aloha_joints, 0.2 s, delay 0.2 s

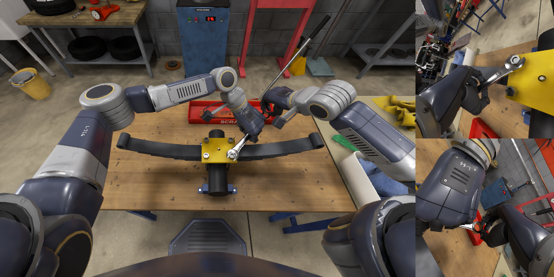R joints 68 73 -81 115 54 -63 12, 507 -228 219, 25 -14 -96, 85 51 15, 4, tips 14 40 121, 24 61 125, 6 58 123, -10 43 56, -22 41 51. L joints 2 82 -87 67 115 -65 -84, 437 -153 167, 19 -20 -96, 72 70 -1, 0, tips 17 -40 106, 21 -50 108, 7 -45 63, -10 -43 56, -22 -41 51. Torso joints 595. Base. Head 0 56. Camera 106 -2 644, 56 0 -83, 0 -100 0
[0.033, 1.426, -1.520, 1.167, 2.001, -1.142, -1.470, 0.00, 0.017, -0.040, 0.106, 0.021, -0.050, 0.108, 0.007, -0.045, 0.063, -0.010, -0.043, 0.056, -0.022, -0.041, 0.051, 1.190, 1.273, -1.416, 2.011, 0.949, -1.101, 0.205, 0.04, 0.014, 0.040, 0.121, 0.024, 0.061, 0.125, 0.006, 0.058, 0.123, -0.010, 0.043, 0.056, -0.022, 0.041, 0.051, 0.595, 0.000, 0.000, 0.000, 0.001, 0.978]

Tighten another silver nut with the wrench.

[0.026, 1.432, -1.512, 1.150, 2.005, -1.153, -1.475, 0.00, 0.018, -0.045, 0.103, 0.021, -0.045, 0.104, 0.007, -0.045, 0.063, -0.010, -0.043, 0.056, -0.022, -0.041, 0.051, 1.185, 1.282, -1.405, 2.002, 0.962, -1.104, 0.200, 0.08, 0.015, 0.034, 0.124, 0.024, 0.058, 0.125, 0.006, 0.058, 0.124, -0.010, 0.042, 0.059, -0.021, 0.041, 0.053, 0.595, 0.000, 0.000, 0.000, 0.001, 0.978]
